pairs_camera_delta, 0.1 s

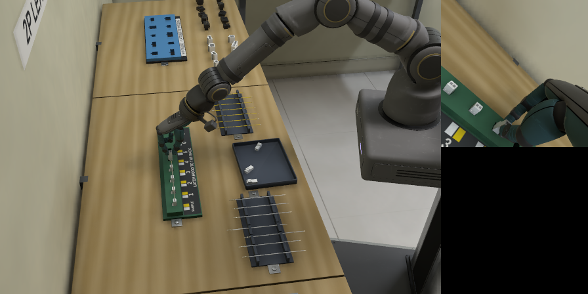R -126 10 1258, -4 78 62, -100 0 -6, 0, tips 13 32 105, 14 47 106, 5 38 55. Base. Camera 1647, 0 -78 -63

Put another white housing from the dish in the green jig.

position x=+1 y=+2 z=+1 thumb thumb_x=+1 thumb_y=+6 thumb_z=-2 index index_x=+1 index_y=-6 index_z=-2 middle middle_x=+0 middle_y=+0 middle_z=+0 | base forward=+0 left=+0 turn_left=+0.0
